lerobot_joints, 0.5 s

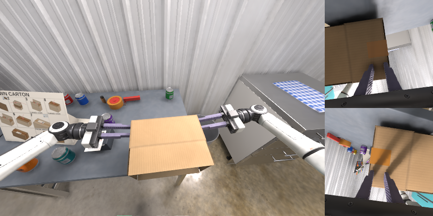R joints 36 49 -43 71 138 -83 75, 457 -181 937, -9 97 -21, -99 -11 -10, 30. L joints 16 59 -35 96 141 -58 78, 420 152 936, 13 -97 -20, 99 11 10, 29. Torso joints 391. Base. Head 0 46. Camera 151 0 1362, 70 0 -72, 0 -100 0
{"right_j1.pos": 35.8, "right_j2.pos": 49.2, "right_j3.pos": -43.1, "right_j4.pos": 70.7, "right_j5.pos": 138.3, "right_j6.pos": -83.1, "right_j7.pos": 75.4, "right_grip.pos": 23, "left_j1.pos": 16.0, "left_j2.pos": 59.2, "left_j3.pos": -35.2, "left_j4.pos": 96.1, "left_j5.pos": 141.5, "left_j6.pos": -58.1, "left_j7.pos": 77.8, "left_grip.pos": 23, "t1.pos": 391.4, "forward.pos": 0.0, "left.pos": 0.0, "turn_left.pos": 0.0, "pan.pos": -0.1, "tilt.pos": 45.7}

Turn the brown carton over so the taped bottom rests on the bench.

{"right_j1.pos": 35.9, "right_j2.pos": 46.9, "right_j3.pos": -43.6, "right_j4.pos": 65.0, "right_j5.pos": 137.3, "right_j6.pos": -85.8, "right_j7.pos": 73.0, "right_grip.pos": 23, "left_j1.pos": 15.3, "left_j2.pos": 57.7, "left_j3.pos": -35.8, "left_j4.pos": 92.6, "left_j5.pos": 141.1, "left_j6.pos": -60.0, "left_j7.pos": 76.3, "left_grip.pos": 23, "t1.pos": 391.5, "forward.pos": 0.1, "left.pos": 0.0, "turn_left.pos": 0.0, "pan.pos": 0.0, "tilt.pos": 45.7}
